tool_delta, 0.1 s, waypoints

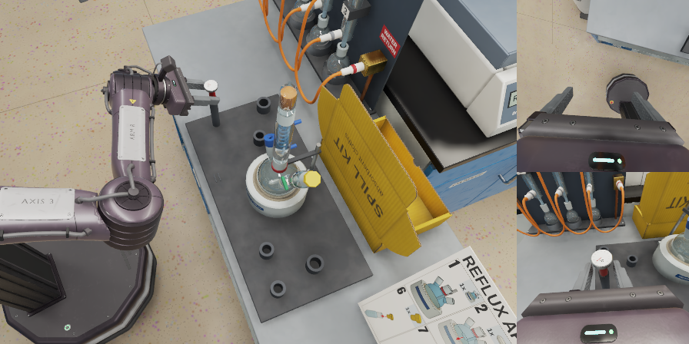R -106 791 615, 80 50 33, 38 0 -93, 37. L -440 665 853, 0 100 0, 50 0 -87, 110. Camera 938, 1 89 45, 100 -1 0

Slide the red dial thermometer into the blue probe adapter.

R500500500498500499466 L500500500500500500500
